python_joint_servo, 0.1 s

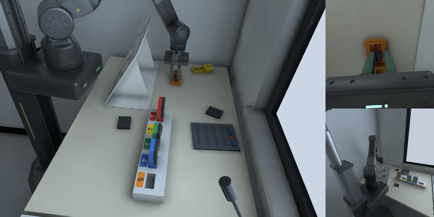R joints -34 60 91 0 30 119, 495 216 35, 0 0 -100, -100 -9 0, 20. Torso joints 536. Base. Camera 593 -806 675, -11 76 -64, 98 19 5
arm.servo_j([-0.594, 1.040, 1.584, 0.006, 0.516, 2.072])
arm.gripper.move(0.020)
torso.move(0.536)
base.move(0.000, 0.000, 0.000)

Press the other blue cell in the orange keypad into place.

arm.servo_j([-0.572, 0.979, 1.608, 0.035, 0.547, 1.941])
arm.gripper.move(0.060)
